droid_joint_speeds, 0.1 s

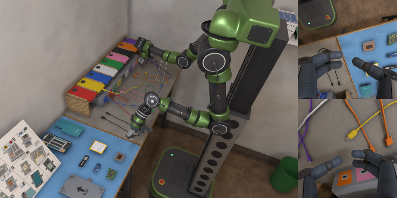R joints 9 20 74 -43 -97 -82, 573 -377 56, 5 -6 -100, 33 94 -4, 18, tips 0 -18 130, 12 17 131, -12 17 130. L joints 12 -26 133 -33 -81 -123, 328 333 121, 8 1 -100, 34 94 3, 19, tips 0 18 129, 12 -17 131, -12 -17 131. Torso joints 749. Base. Camera 67 1012 1063, 22 -70 -68, -92 -38 9

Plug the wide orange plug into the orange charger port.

[-0.42, -0.03, 0.05, -0.01, 0.19, -0.24, 0.85, 0.000, 0.000, 0.000, 0.000, 0.000, 0.000, 0.000, 0.000, 0.000, 0.00, 0.00, 0.00, 0.00, 0.00, 0.00, 0.86, 0.000, 0.000, 0.000, 0.000, 0.000, 0.000, 0.000, 0.000, 0.000, 0.000, 0.000, 0.000, 0.00]
